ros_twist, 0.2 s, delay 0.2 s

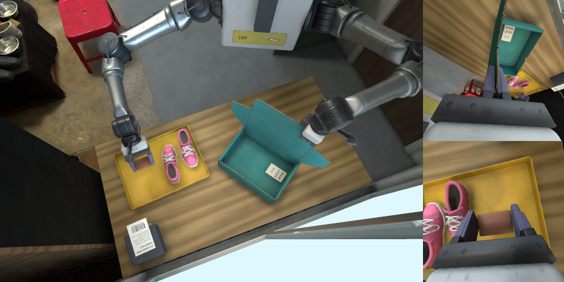R 596 -416 86, 58 31 -75, 47 -88 0, 63. L 508 160 310, -5 -8 -100, 86 -51 0, 2. Base. Camera 849 -101 1111, -34 -5 -94, -10 99 -2

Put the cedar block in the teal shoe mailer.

right_twist: {linear: {x: -0.011, y: 0.226, z: 0.026}, angular: {x: 0.00, y: 0.00, z: 0.22}}
right_gripper: {position: 0.059}
left_twist: {linear: {x: 0.000, y: 0.000, z: 0.000}, angular: {x: 0.00, y: 0.00, z: 0.00}}
left_gripper: {position: 0.000}
cmd_vel: {linear: {x: 0.000, y: 0.000}, angular: {z: 0.00}}
